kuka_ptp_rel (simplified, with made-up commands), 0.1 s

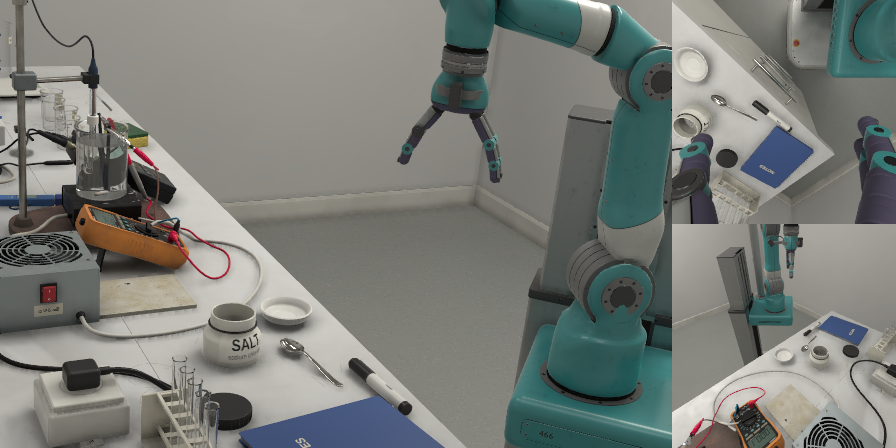R joints 65 -6 84 -46 128 156, 161 -228 1197, -1 -1 -100, -5 100 -1, 106, tips 0 -63 122, 10 62 123, -10 62 123. Torso joints 526. Camera 1486 40 1592, -89 -28 -35, -33 94 9

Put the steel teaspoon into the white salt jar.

PTP_REL {A1 -0.02, A2 0.69, A3 1.57, A4 0.72, A5 -2.51, A6 -3.63}
